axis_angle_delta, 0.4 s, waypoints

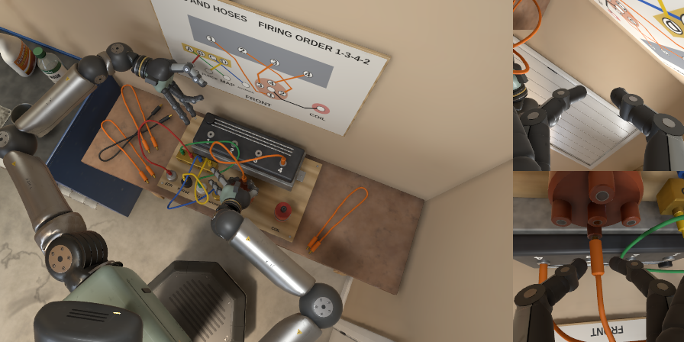R 529 152 166, 59 39 -71, -55 84 0, 23, tips 0 -22 145, 23 101 131, 0 19 147, -23 100 132. L 576 363 425, 42 -90 -10, 53 15 84, 25, tips 0 22 145, 23 -101 130, 0 -21 147, -23 -101 131. Base. Camera 349 -110 1309, 20 22 -96, 73 -68 0

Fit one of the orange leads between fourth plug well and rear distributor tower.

right position: -0.6 -0.1 2.5; rotation: -0.52 0.78 -0.35 0.2; gripper: 2.3; thumb: 0.0 0.0 0.0; index: 0.0 0.2 -0.2; middle: 0.0 0.1 0.0; ring: 0.0 0.3 -0.3
left position: 0.0 0.0 0.0; gripper: 2.5; thumb: 0.0 0.0 -0.1; index: 0.0 -0.1 -0.1; middle: 0.0 0.0 0.0; ring: 0.0 -0.2 -0.2
base: 0.0 0.0 0.0
